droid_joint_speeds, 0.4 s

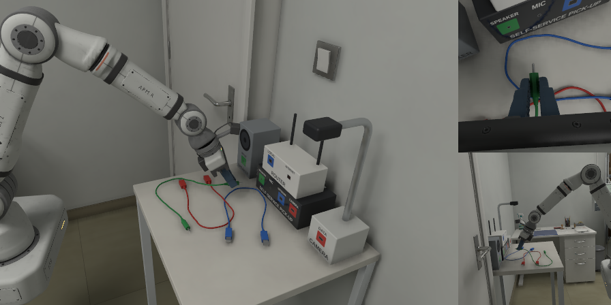R joints -4 21 108 -8 20 12, 663 29 67, 51 -1 -86, -4 -100 -1, 11. Torso joints 384. Camera 476 -758 605, 19 85 -48, 98 -19 4

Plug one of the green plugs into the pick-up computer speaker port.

[0.07, 0.13, -0.14, 0.90, 0.04, -1.42, 1.00, 0.000]
